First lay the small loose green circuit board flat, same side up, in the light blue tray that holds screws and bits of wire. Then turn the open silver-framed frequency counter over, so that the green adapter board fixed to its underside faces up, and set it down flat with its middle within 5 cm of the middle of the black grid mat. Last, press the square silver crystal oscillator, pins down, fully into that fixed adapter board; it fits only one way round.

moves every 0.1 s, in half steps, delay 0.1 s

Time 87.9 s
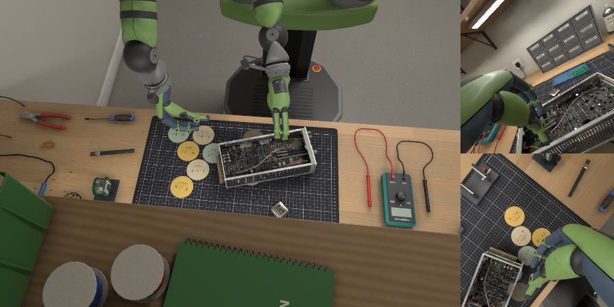C564 R469717382580558486441581498032t515517647i523564644m506565644e450605468 L523732380506593465486536592032t515483647i523435643m506436643e516642506

R487506552505532475500 L483522514
R491502534502520483500
L498504505498500501500
hold
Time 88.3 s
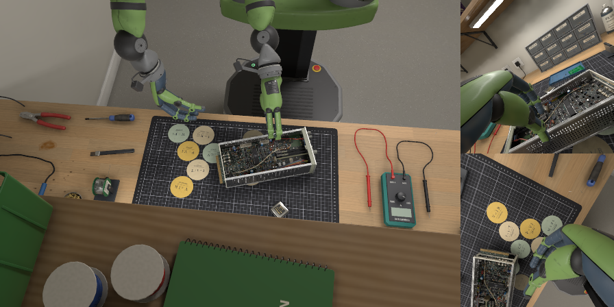C564 R467717389584549475451587507032t515517647i523564644m506565644e446604473 L520735382507593463485537591032t515483647i523435643m506436643e515646509

hold
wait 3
R504498503
L504496503
hold
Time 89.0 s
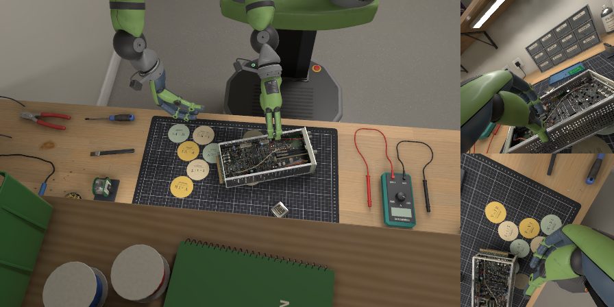C564 R468718389584549475451587507032t515517647i523564644m506565644e446604473 L520735382507593463484538591032t515483647i523435643m506436643e514647509

hold
hold
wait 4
Le502490492
hold
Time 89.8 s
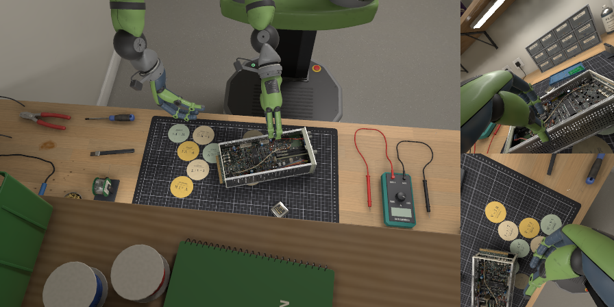C564 R468718389584549475451587507032t515517647i523564644m506565644e446604473 L521735382507593463484538591032t515483647i523435643m506436643e515646509

hold
hold
Le506486490
hold
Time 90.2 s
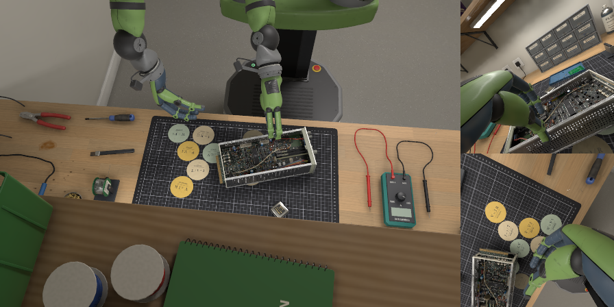C564 R468718389584549475451587507032t515517647i523564644m506565644e446604473 L521735382507593463484538591032t515483647i523435643m506436643e515645509

hold
Le508478486
hold
Le518458470
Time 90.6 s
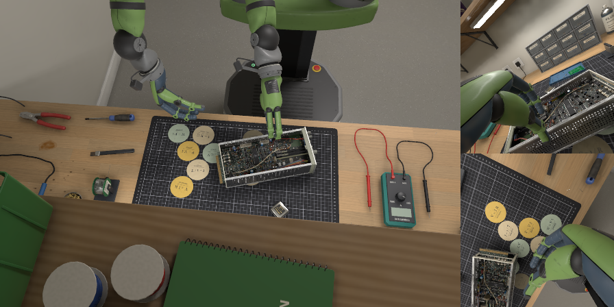C564 R468718389584549475451587507032t515517647i523564644m506565644e446604473 L520735382507593463484538591032t515483647i523435643m506436643e516642507

Le523452463
L503498501e531436449
Le536438444
Le543434436
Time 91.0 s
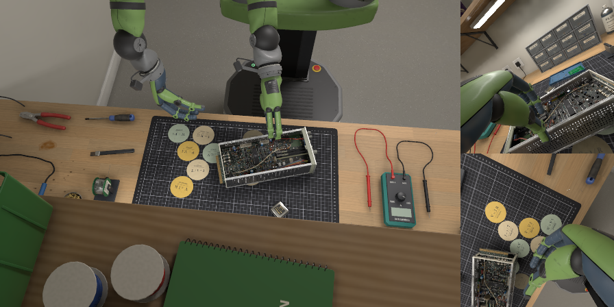C564 R468717389584549475451587507032t515517647i523564644m506565644e446604473 L520735382507593463484538591032t515483647i523435643m506436643e521632499

Le549438430
Le551442427
Le553448426
Le555454425
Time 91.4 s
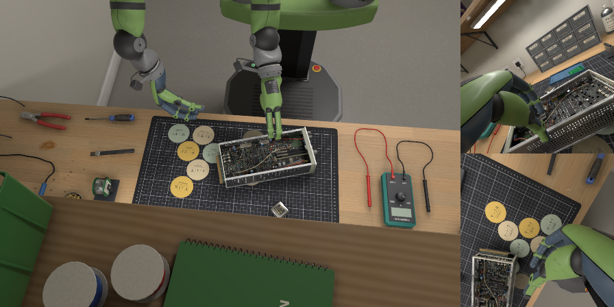C564 R468718389584549475451587507032t515517647i523564644m506565644e446604473 L520735382507593463484538591032t515483647i523435643m506436643e530622487

Le556460424
Le558466423
Le559472425
Le559478425
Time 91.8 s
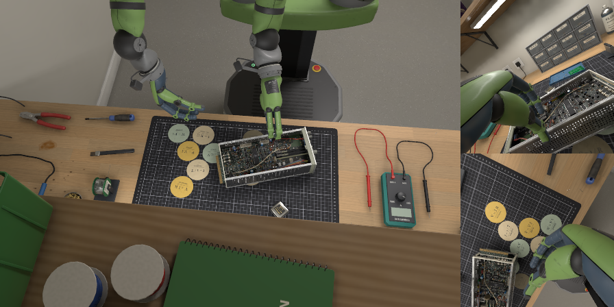C564 R468718389584549475451587507032t515517647i523564644m506565644e446604473 L520735382507593463484538591032t515483647i523435643m506436643e540615474

Le558484427
Le558490427
Le558496427
Le559500429
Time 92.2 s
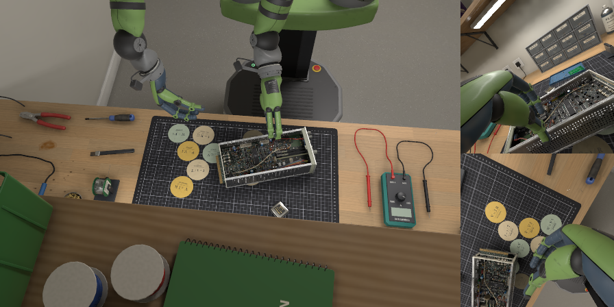C564 R468718389584549475451587507032t515517647i523564644m506565644e446604473 L521735382507593463484538591032t515483647i523435643m506436643e551612461

Le558504430
Le557510433
Le557514433
R500500512500508496500 L501504502e545520444
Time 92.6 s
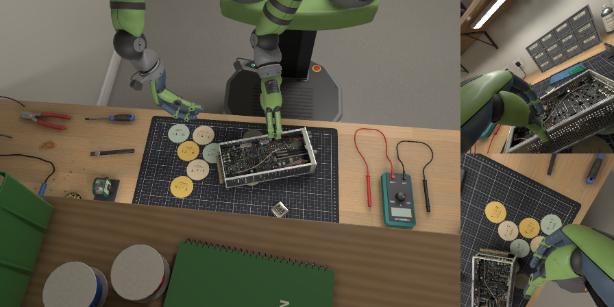C564 R468718389584549475451587507032t515517647i523564644m506565644e446604473 L520735382507593463485538591032t515483647i523435643m506436643e561614449

R494504531500520484500 L500516500
R490506544502526478500 L498530501
R490506544502526478500 L498536501
R496502530501518486500 L499534503
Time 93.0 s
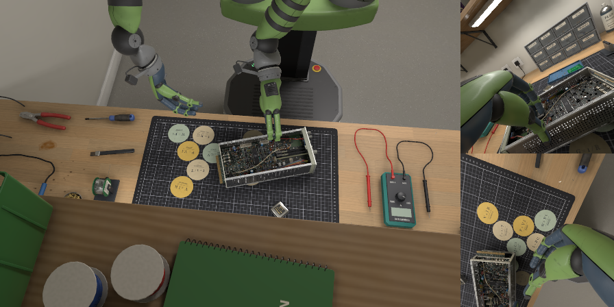C564 R466718394584540464462592514032t515517647i523564644m506565644e442604478 L520740382507593463485538591032t515483647i523435643m506436643e563618444

R500502516 L503528501
L503518501
hold
hold
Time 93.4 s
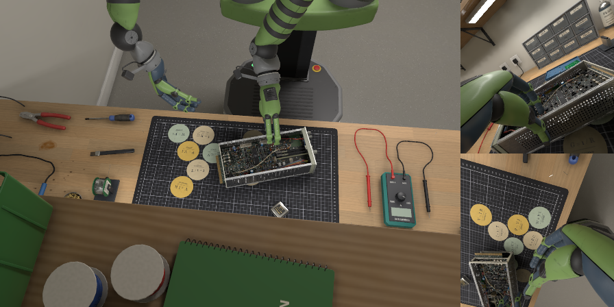C564 R465719395584538461466593516032t515517647i523564644m506565644e441604480 L520744382507593463485538591032t515483647i523435643m506436643e561621442

hold
Lt500496500i500504500m500505500
hold
Lt500496500i500504500m500505500
Lt500496500i500504500m500505500
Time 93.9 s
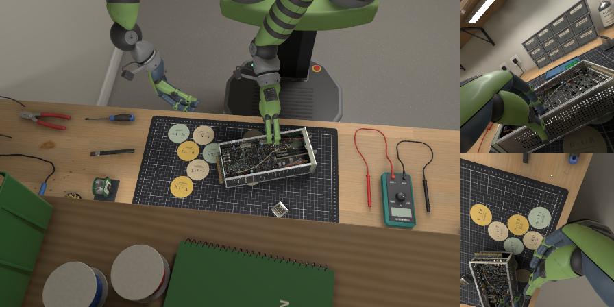C564 R465719395584538461466593516032t515517647i523564644m506565644e441604480 L520744382507593463485538591024t515479647i523439643m506440643e561621442

Lt500496499i500504500m500505500
Lt500496499i500504500m500505500
Lt500495500i500504500m500505500
Lt500495499i500504500m500505500
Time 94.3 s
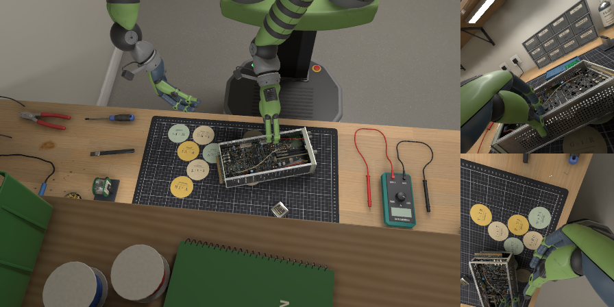C564 R465719395584538461466593516032t515517647i523564644m506565644e441604480 L520744382507593463485538591011t515473646i523445644m506447644e561621442

Lt500495499i500504500m500505500
Lt500495499i500504500m500505500
Lt500501500i500504500m500505500
Li500504500m500500499
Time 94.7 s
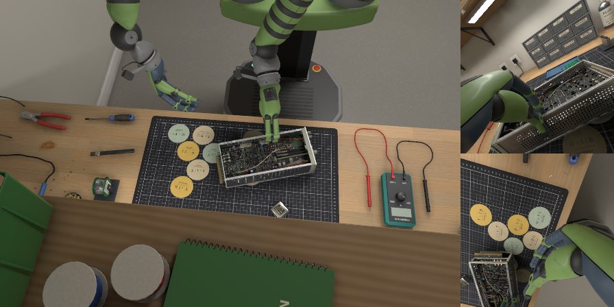C564 R465719395584538461466593516032t515517647i523564644m506565644e441604480 L520744382507593463485538591004t515469646i523450644m506452644e561621442

Li500505500m500499499
Li500505500
Lt500494500i499502499m500502500
Lt501480499i498509495m500507498
Lt502467495i496516490m500510495
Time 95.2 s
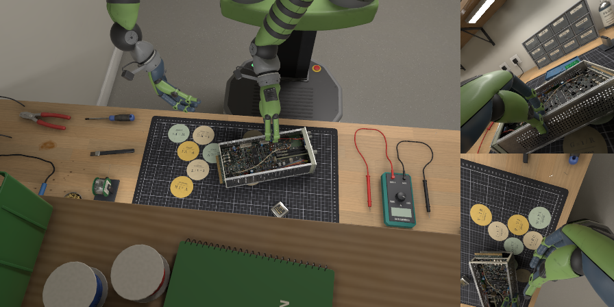C564 R465719395584538461466593516032t515517647i523564644m506565644e441604480 L520744382507593463484538591003t515469646i523452644m506452644e561621442

Lt503464493i496518489m499510494
Lt503464493i495519490m499511494
L501498502500500500500
hold
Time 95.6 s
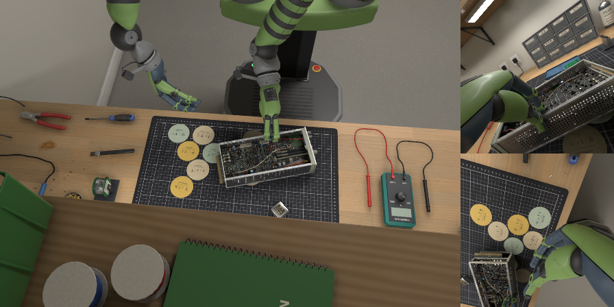C564 R465719395584538461466593516032t515517647i523564644m506565644e441604480 L520744382507593463484537591000t515467646i526453643m506453643e561621442

L501498502
hold
hold
hold
hold
Lt504465493
hold
hold
hold
Lt504465494i492519489
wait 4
R504498503
hold
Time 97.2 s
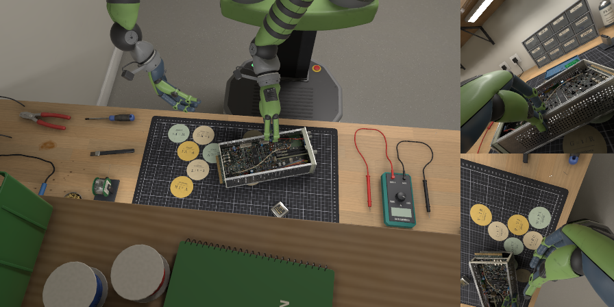C564 R466719395584538461466593516032t515517647i523564644m506565644e441604480 L520744382507593464484537592000t515466646i525453643m506452644e561621442

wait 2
L501492497504502500500
L503484494510502501500
L504474486520500503500
L506464481528500505500
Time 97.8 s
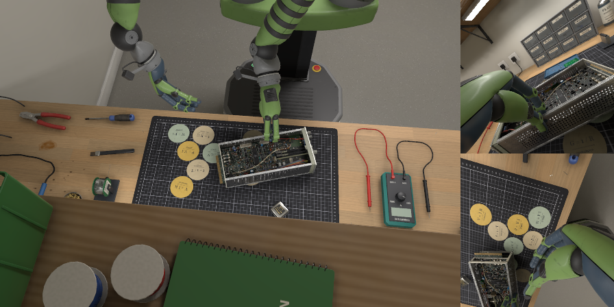C564 R466719395584538461466593516032t515517647i523564644m506565644e441604480 L520743381506594468485533593000t515467646i525453643m506453643e565619442

L506456474536500508500t505465493i493520488
L507454471541500508500
L508454468543500508500
L508456468543500508500
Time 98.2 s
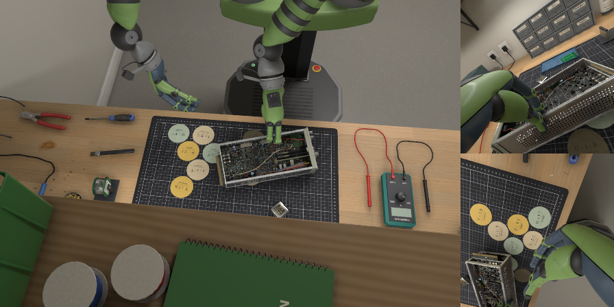C564 R466719395584538461466593516032t515517647i523564644m506565644e441604480 L521737378503599490483510598000t515466646i522453643m506452644e577615438

L505454468543502508500
L506454469543500508500
L504446470543500508500i496520489m499513493
L505438472541498509500
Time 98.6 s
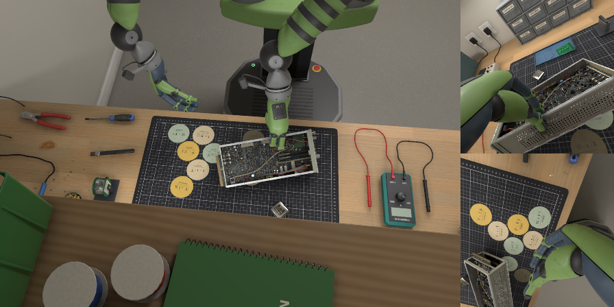C564 R466719395584538461466593516032t515517647i523564644m506565644e441604480 L521730373498598517483483597000t515466646i522452643m506452644e588618432

L500434479535490510500
L498438488528478510500i489519489
L495448498520466507500
L496458500516460505500m499517490
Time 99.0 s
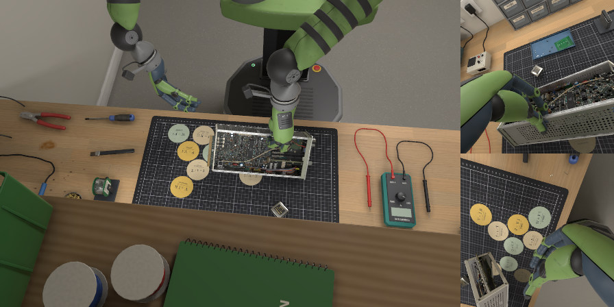C564 R466719395584538461466593516032t515517647i523564644m506565644e441604480 L520720371490592538477460589000t514466646i526455643m506449645e593621428

L496470502515458506500e498510492
L495482503515460508500
L496490505514460508500
L496492505515460510500
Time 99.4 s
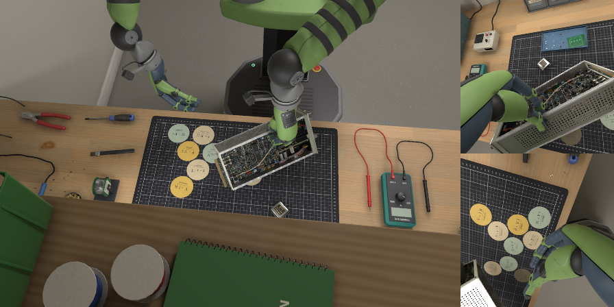C564 R466719395584538461466593516032t515517647i523564644m506565644e441604480 L518715372474586544455449574000t515466646i524452644m504452644e593623426

L498490505513460511500t506466494i493522487
L500492504514460513500
L498492505515462515500
L499496507516462516500
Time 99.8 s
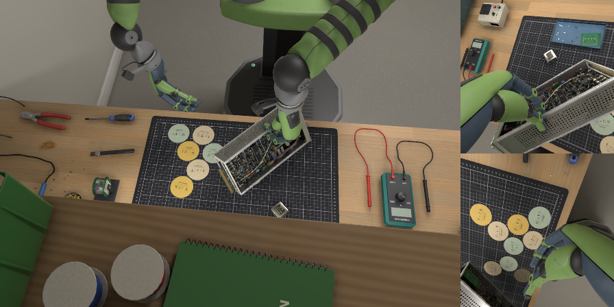C564 R466719395584538461466593516032t515517647i523564644m506565644e441604480 L516715372459580543444441558000t516465646i525453644m504452644e595624426

L498498508514462517500
L500504509512462518500
L498512508513464520500
R506498499 L496520509514470522500
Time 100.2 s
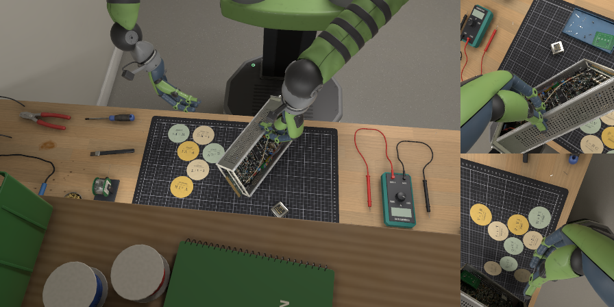C564 R466719395584538461466593516032t515517647i523564644m506565644e441604480 L514715373441571538440430538000t516465646i525452644m504452644e600623425

R519502494 L497530506512478523500t505467494i492523486e536526478
R538508486 L498536505509486520500
R560516476 L504538503506494515500
R576520468 L507532501504498511500
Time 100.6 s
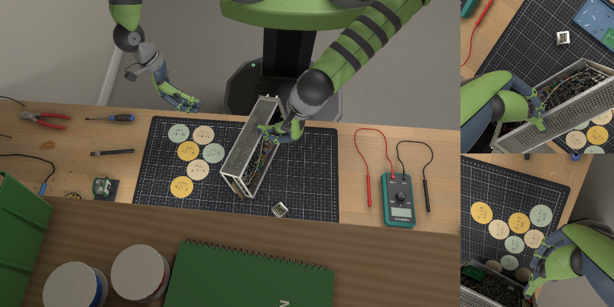C564 R469720394584538461466593516032t515517647i523564644m506565644e442604477 L513721374427560534446420525000t515465646i524452644m504452644e605628422

R585522463e512522455 L518524495506500515500
R586524462e514524451 L529520491510500522500
R586524462e520524448 L538520486512500526500
R586524462e528522446 L538524486514500529500
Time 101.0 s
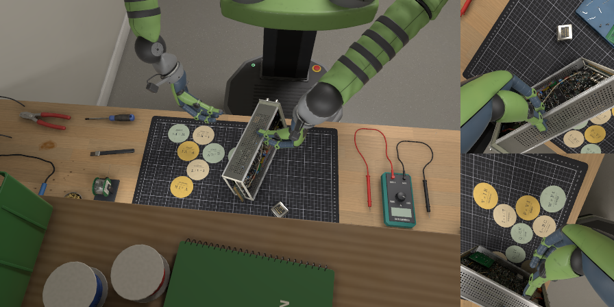C564 R484724387584538462466593516032t515517647i523564644m506565644e445608469 L515725373421550536454414521000t515466646i524453643m504453644e613634418

R574520469499500498500e527520453 L534526488514500529500t505465493i494522487
R557516476e521516463 L531526490513500527500
R532508487e513510477 L520520496510500518500
Re506504490 Li496521488m502513492
